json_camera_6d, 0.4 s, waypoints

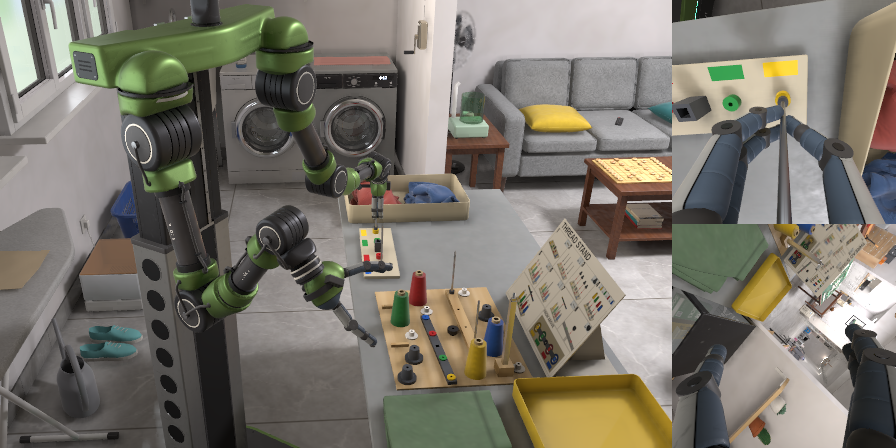R 78 152 1261, 84 34 41, 19 -91 37, 126, tips 0 -75 146, 12 74 147, -12 74 147. L 154 -34 2393, 1 89 45, 15 -45 88, 0, tips 0 6 145, 12 -9 147, -12 -4 146. Base. Camera 1932, 0 -89 -45
{"right": {"position": [0.078, 0.152, 1.261], "rotation": [-0.501, 0.232, 0.834, 0.188, -0.911, 0.367], "gripper": 0.126, "thumb": [0.000, -0.075, 0.146], "index": [0.012, 0.074, 0.147], "middle": [-0.012, 0.074, 0.147]}, "left": {"position": [0.154, -0.034, 2.393], "rotation": [-0.989, -0.061, 0.137, 0.150, -0.450, 0.880], "gripper": 0.000, "thumb": [0.000, 0.006, 0.145], "index": [0.012, -0.009, 0.147], "middle": [-0.012, -0.004, 0.146]}, "base": [0.000, 0.000, 0.000]}

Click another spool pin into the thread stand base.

{"right": {"position": [0.079, 0.151, 1.263], "rotation": [-0.502, 0.232, 0.833, 0.189, -0.911, 0.368], "gripper": 0.126, "thumb": [0.000, -0.075, 0.146], "index": [0.012, 0.074, 0.147], "middle": [-0.012, 0.074, 0.147]}, "left": {"position": [0.153, -0.035, 2.391], "rotation": [-0.989, -0.061, 0.137, 0.150, -0.444, 0.884], "gripper": 0.000, "thumb": [0.000, -0.004, 0.141], "index": [0.012, -0.001, 0.144], "middle": [-0.012, -0.001, 0.144]}, "base": [0.000, 0.000, 0.000]}
